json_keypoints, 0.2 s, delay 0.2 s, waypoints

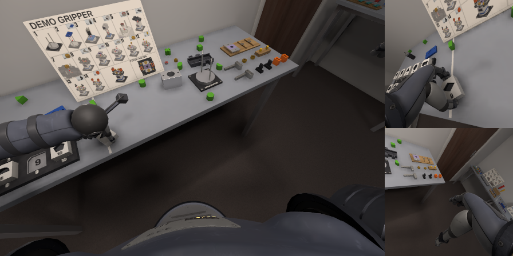R 340 -460 307, 0 0 -100, 87 -50 0, 96, tips 15 -12 123, 21 106 124, 4 106 125, -13 107 122, -28 104 102. L 449 259 21, 0 0 -100, -68 -73 0, 53, tips 15 -12 124, 24 -80 125, 7 -80 125, -10 -40 64, -21 -39 58. Base. Camera 120 -11 507, 54 -8 -84, -15 -99 0
{"right": {"points": [340.0, -460.5, 427.1, 290.0, -431.3, 307.0, 390.6, -489.1, 307.1], "thumb": [15.0, -12.0, 123.1], "index": [21.1, 105.7, 124.2], "middle": [4.0, 106.3, 125.3], "ring": [-12.5, 106.7, 121.6], "little": [-28.1, 104.4, 102.2]}, "left": {"points": [449.1, 258.6, 140.7, 424.7, 232.1, 20.6, 474.2, 285.7, 20.9], "thumb": [15.0, -12.1, 124.2], "index": [23.8, -80.2, 125.4], "middle": [6.5, -80.0, 125.0], "ring": [-10.2, -40.2, 64.3], "little": [-21.2, -39.4, 58.3]}, "base": [0.0, 0.0, 0.000]}

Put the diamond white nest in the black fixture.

{"right": {"points": [339.9, -460.5, 427.1, 289.8, -431.3, 307.1, 390.5, -489.0, 307.2], "thumb": [14.9, -12.0, 123.1]}, "left": {"points": [447.0, 265.0, 150.6, 428.1, 244.3, 30.5, 466.9, 286.2, 30.8], "thumb": [17.0, -43.1, 117.2], "index": [22.8, -63.2, 122.4], "middle": [5.5, -63.0, 121.0], "ring": [-10.2, -40.2, 61.3], "little": [-20.5, -39.8, 56.4]}, "base": [-0.1, 0.0, -0.001]}
